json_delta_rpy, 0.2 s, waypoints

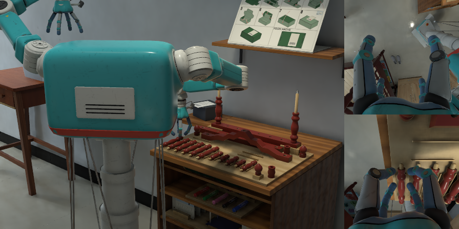R 442 -183 51, -1 0 -100, -99 -17 1, 38, tips 0 -26 123, 25 0 123, 0 26 123, -25 0 123. L 439 312 505, 0 0 -100, 0 -100 0, 126, tips 0 73 123, 73 0 123, 0 -73 123, -73 0 123. Base. Camera -1501 -368 746, 95 11 -30, 11 -99 -1

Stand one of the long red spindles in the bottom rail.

{"right": {"position": {"x": 0.6, "y": -0.4, "z": -15.3}, "rotation": {"roll": 0.1, "pitch": -0.1, "yaw": 0.0}, "thumb": {"thumb_x": 0.0, "thumb_y": -0.2, "thumb_z": 0.1}, "index": {"index_x": 0.3, "index_y": 0.0, "index_z": 0.1}, "middle": {"middle_x": 0.0, "middle_y": -0.3, "middle_z": 0.1}, "ring": {"ring_x": -0.3, "ring_y": 0.0, "ring_z": 0.1}}, "left": {"position": {"x": 0.0, "y": -0.1, "z": 0.0}}}
